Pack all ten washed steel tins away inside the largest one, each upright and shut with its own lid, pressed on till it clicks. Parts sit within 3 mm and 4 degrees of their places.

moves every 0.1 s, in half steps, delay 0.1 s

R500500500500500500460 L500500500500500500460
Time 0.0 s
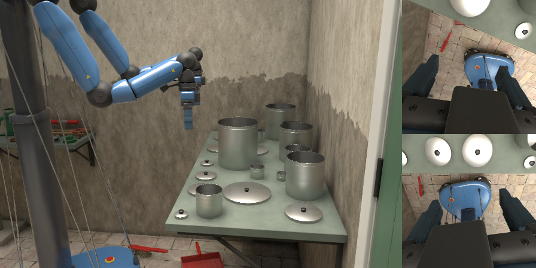C515 R485580567500600500502500400094e411545549 L492580676500600500502500400094e416541658

R496492501501498496460 L505494511500496498460
R492482502500494490460 L512484528501490494460
R487468505500490484500 L522472546502482489460
R481458506501486477500 L532462563501476487460
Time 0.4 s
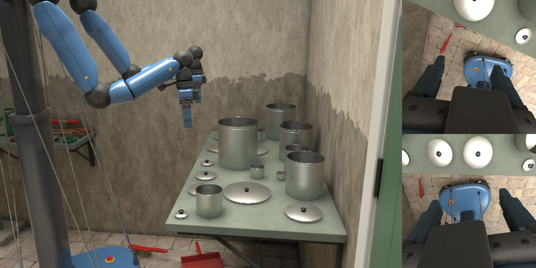C515 R484577567505600500505500400092e409546549 L494578681503600500508500400069e417541660

R479450507502482473460 L537456574503472485469
R479448509504482472460 L539456577504470483500
R479450507507482474500 L541456575504470483500
R481452506507482474500 L541454573505470485500
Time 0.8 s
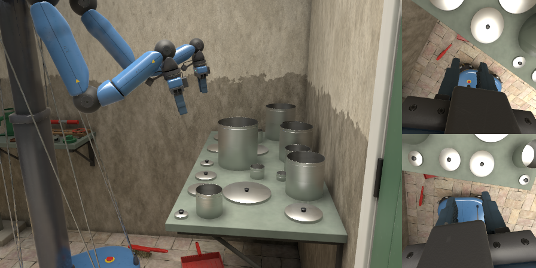C515 R480568569523597504516500401041e399549547 L501570695513599504526500403030e422536666

R485460505505486478500 L541454573507470486500
R488470503503490485500 L542454573509470486500
R492482502502494491500 L542454573509470484500
L542454571509470486500
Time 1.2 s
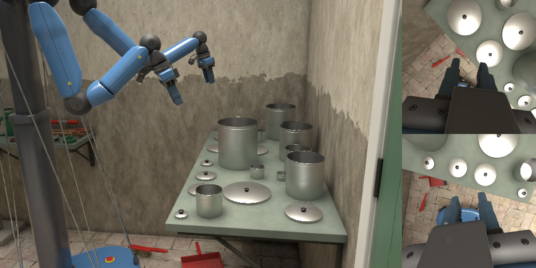C515 R477559570538592511527500404030e392551545 L510560711522597512548500412030e429530673

L544454570512470487500
L544454568512468487500
L544454568512468487500
L544454568513470487500
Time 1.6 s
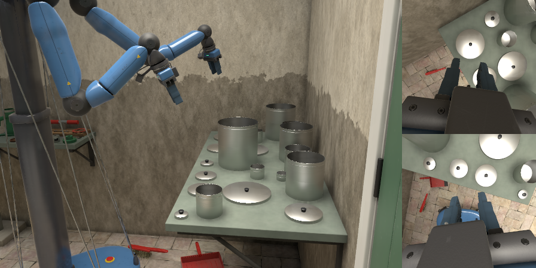C515 R476558570539591512528500404030e391551545 L521549728528592527569500428030e436521679

L543454564514472489500
L544456562514472489500
L538462551512476491500
L527472537509482494500
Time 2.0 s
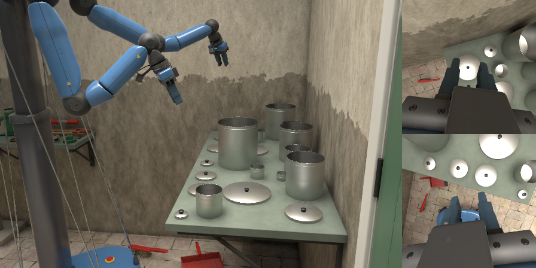C515 R476558570539591512528500404030e391551545 L531539743528587542583500445030e444508683

L517484521505490497500
hold
hold
L498498498
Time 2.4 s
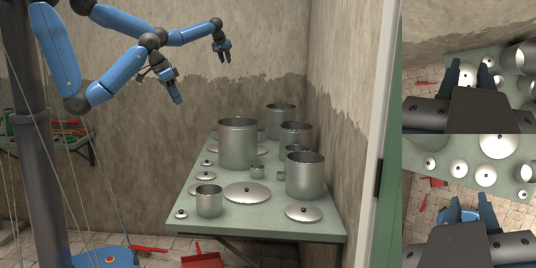C515 R476558570539591512528500404030e391551545 L534537746526585546587500450030e448500685

hold
hold
B503504497
B509509493
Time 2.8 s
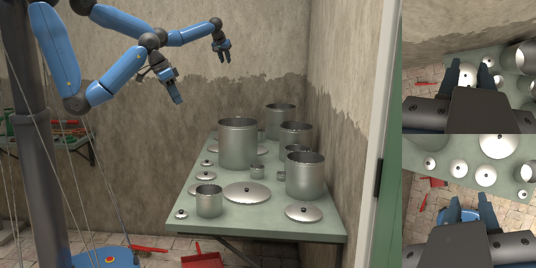C515 R476558570539591512528500404030e391551545 L534536746527585546587500450030e448500685

B515515488
B520520484
B525525480
B528528478
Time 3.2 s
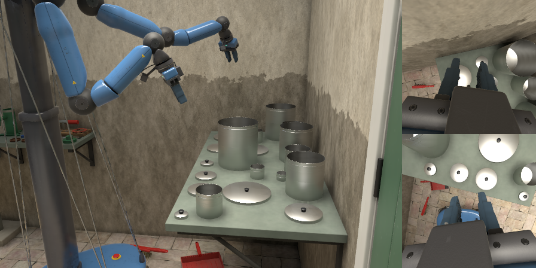C515 R480558571539591510525500403030e395551550 L544535746528585545585500447030e456500688

B530529476
B531529475
B530529475
B528528477
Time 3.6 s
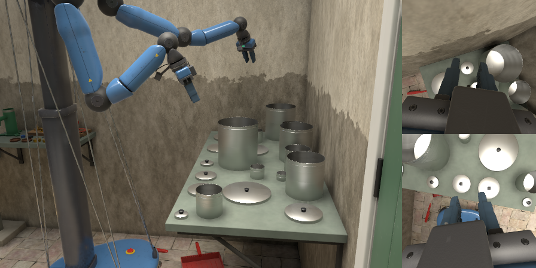C515 R493558576540591507518500402030e405551560 L569537745531585543581500441030e476500693

B525525480
B522522483
B517517486
B511512490
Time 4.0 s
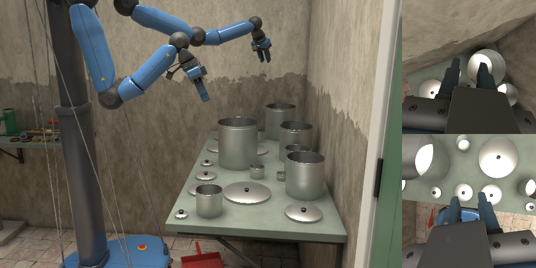C515 R503558579540592505511500401030e414551568 L591537742534585541577500436030e493500696

B505506495
hold
hold
hold
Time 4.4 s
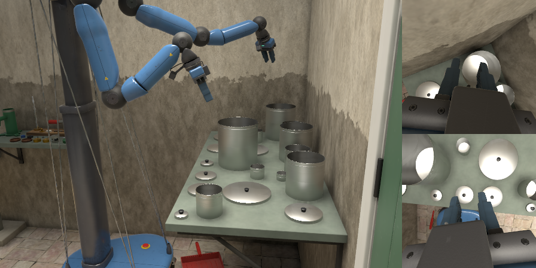C515 R505558579540592504510500400030e417551570 L595537741535585540576500435030e498500697

hold
hold
hold
hold
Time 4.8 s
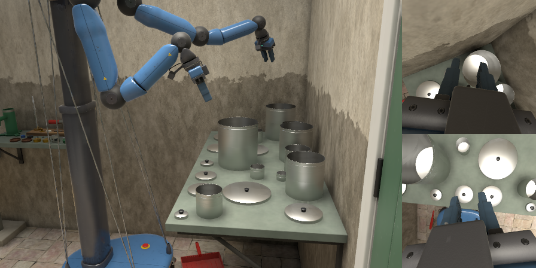C515 R505558579540591504510500400030e416551570 L594536741535585540576500435030e498500697

hold
hold
R498500498 L498498498
R500506500e500508500 L500506500e500508500
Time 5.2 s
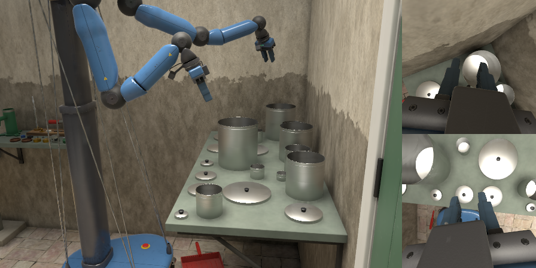C515 R505558579540591504510500400030e416551570 L594536741535585540576500435030e498500697

R500518500e500518500 L500518502e500518500
R500528502e500528500 L500528502e500528500
R500536502e500536500 L500536500e500536500
R500544500e498542500 L500546498e500542500
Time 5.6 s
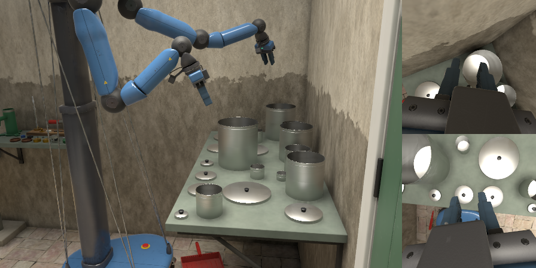C515 R505562579540591504510500400030e416554570 L594540741535585540576500435030e498504697

R500552498e494542499 L500552498e500544500
R500546498e496540499 L500546500e500542500
R498540500e498540500 L500538500e500540500
R498538500e500540500 L498538500e500540500
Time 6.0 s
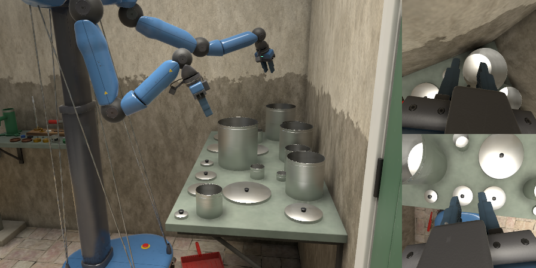C515 R505573579540591504510500400030e415564570 L594552741535585540576500435030e498513697

R500538500e500540500 L498538500e500540500
R500538500e500540500 L500538500e500540500
R500540500e500540500 L500540500e500540500
R498540500e500540500 L500538500e500540500
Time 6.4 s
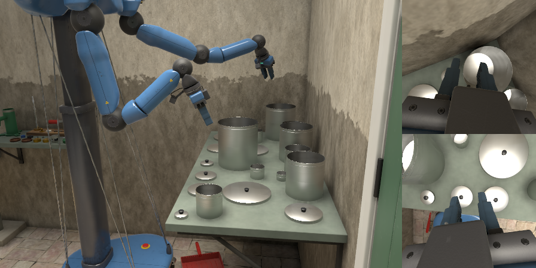C515 R505581579540591504510500400030e415572570 L594560741535585540576500435030e498522697

R500540500e500540500 L500538500e500540500
R500538500e502540500 L500536500e500540500
R500538500e502540500 L498538500e500540500
R498538500e500540500 L500540500e500540500
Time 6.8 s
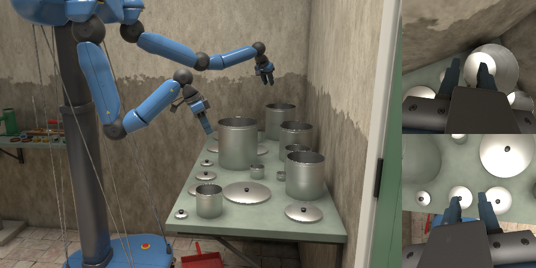C515 R505591579540591504510500400030e415581570 L594569741535585540576500435030e498531697

R498538500e500540500 L500540500e500540500
R500540498e500540500 L500538500e500540500
R500540498e500540500 L498538500e500540500
R500538500e502540500 L498538500e500540500
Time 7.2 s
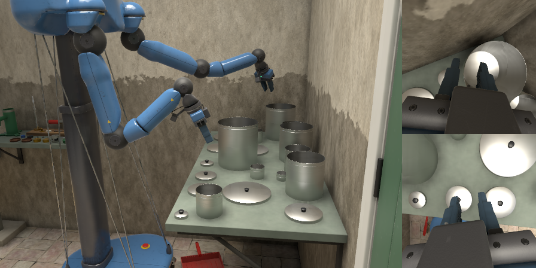C515 R505600579540591504510500400030e415590570 L594578741535585540576500435030e498540697

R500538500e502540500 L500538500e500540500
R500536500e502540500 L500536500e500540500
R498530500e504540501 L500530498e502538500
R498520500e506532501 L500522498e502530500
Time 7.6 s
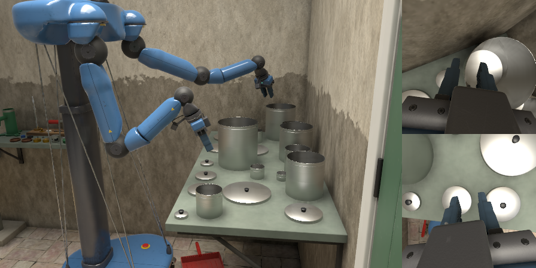C515 R505608579540591504510500400030e416599570 L594586741535585540576500435030e498549697

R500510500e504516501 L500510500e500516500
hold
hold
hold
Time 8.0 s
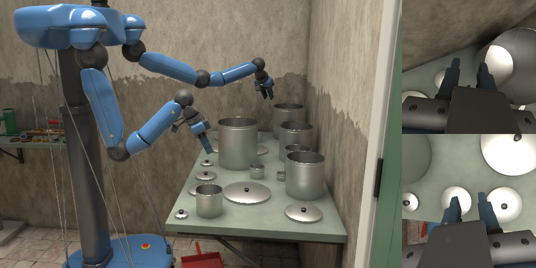C515 R505610579540591504510500400030e417603570 L594589741535585540576500435030e498553697

hold
L496502501
L478504503502504500500
L456504505503508497500
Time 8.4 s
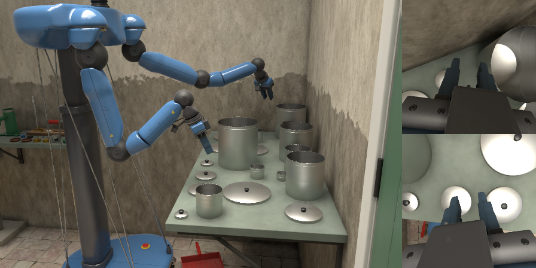C515 R505610579540591504510500400030e416603570 L594589741535585540575500434030e498553697

L430508509505512495500
R498500500 L412508509505514495500
L402510511505516495500
L400510512507518492500
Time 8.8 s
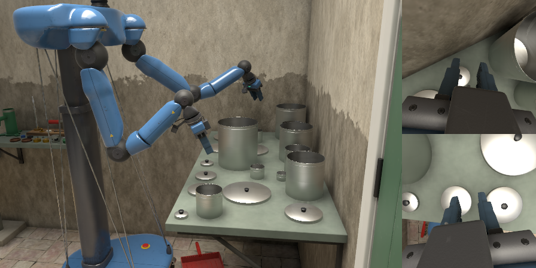C515 R505611579540591504510500400030e416603570 L577590743542582539569500427030e486572697

L400512512507518492500
L400512510507518494500
L402512509505516495500
L406510508505516493500
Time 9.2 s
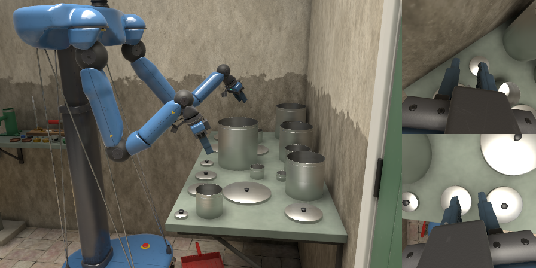C515 R505611579540591504510500400030e416603570 L555593746552577537558500419030e466589696

L424508506505514495500
L446506506503510497500
L472504504
L492502502
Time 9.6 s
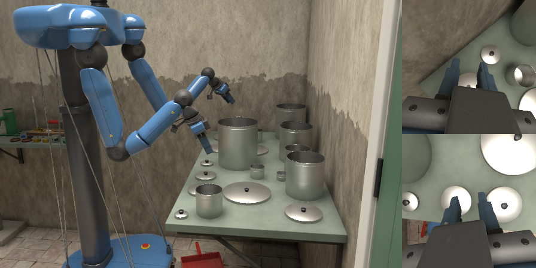C515 R504610579540591504510500400030e416603570 L540594747558574534551500414030e451597694

hold
hold
hold
R500492500e500494500 L500492500e498494500
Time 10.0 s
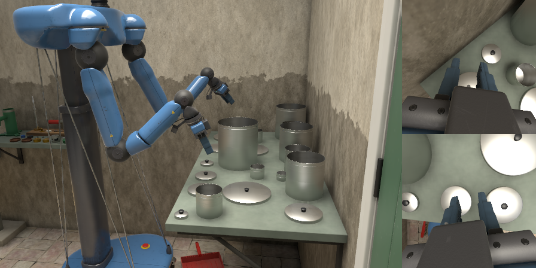C515 R505611579540591504510500400030e416603570 L540594747557574534551500414030e451597694

R500480500e500482500 L500480500e498482500
R500468500e500468500 L500468500e498468498
R500458500e502460500 L500458500e500460500
R500448500e506458501 L498448500e503456503
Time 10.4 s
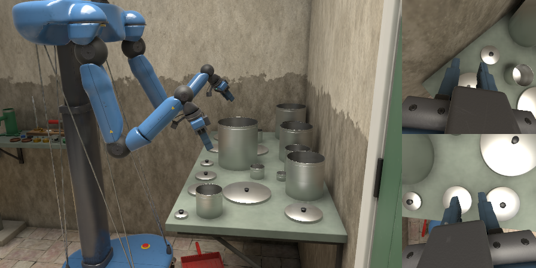C515 R505605579540591504510500400030e417600570 L540589747557574534551500414030e451593694

R498448500e506458501 L498448498e503458503
R498456500e502460500 L500456500e500460502
R500464500e498460500 L502464500e498462498
R500460500e500460500 L500460500e498460500
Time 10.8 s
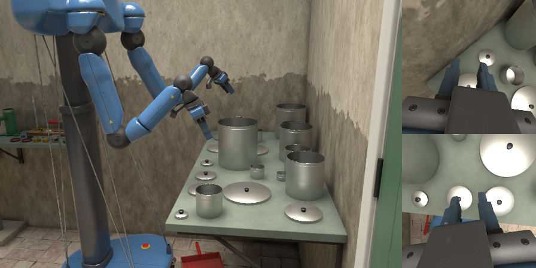C515 R505595579540591504510500400030e418590571 L540578747557574534551500414030e451584695

R500460498e500460500 L500458500e500460500
R500460500e500460500 L500460500e498460500
R500462500e498460500 L500462500e498460498
R500460500e498460500 L500460500e498460500
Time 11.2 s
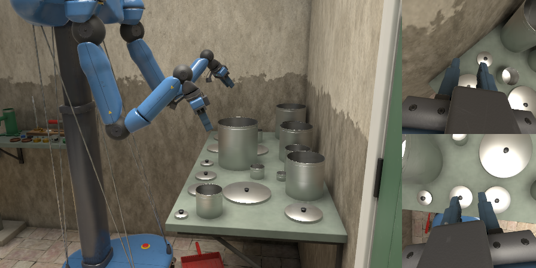C515 R505586579540591504510500400030e418581570 L540570747557574534551500414030e451575695

R500460500e500460500 L500458500e498460500
R500464500e496460499 L500464500e496462499
R500474500e492462500 L500474500e493466495
R498488500e494480499 L498488500e493482497
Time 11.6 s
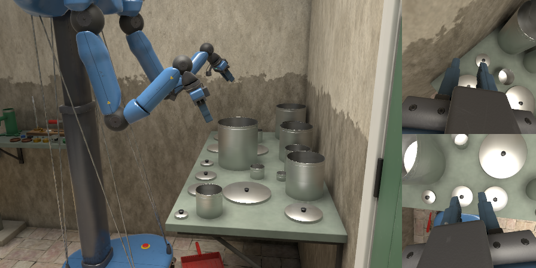C515 R505578579540591504510500400030e417572570 L541561747557574534551500414030e451566694

hold
R500498500
hold
hold
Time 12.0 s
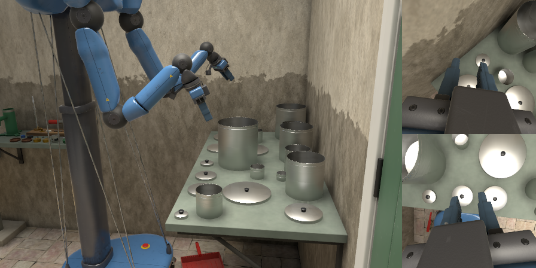C515 R505577579540591504510500400030e416570570 L540561747557574534551500414030e451563694

hold
B498497500
B494489500
L497496497500500498500 B489480500
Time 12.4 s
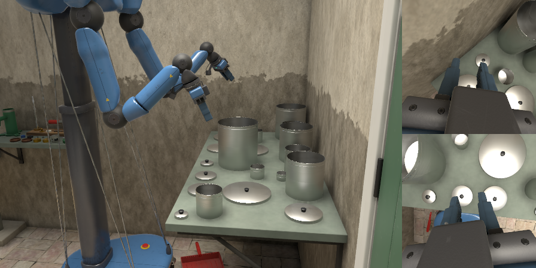C515 R504577579540592504510500400030e416570570 L540561747557575534551500414030e450563694

B485472500
B481466500
B478461500
B476458500
